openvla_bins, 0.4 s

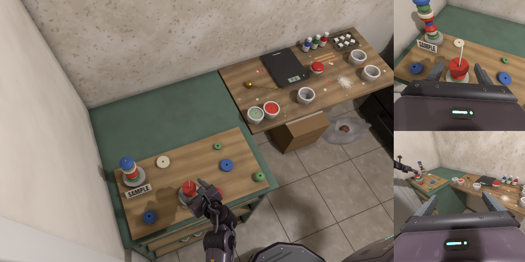R 813 23 1016, -86 -31 41, 47 -79 39, 110. L -21 209 1068, -49 -28 82, 79 -54 29, 74. Base. Camera 2033, 0 -47 -88

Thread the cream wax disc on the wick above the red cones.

128 128 128 128 128 128 255 99 88 109 131 141 154 172 128 128 128
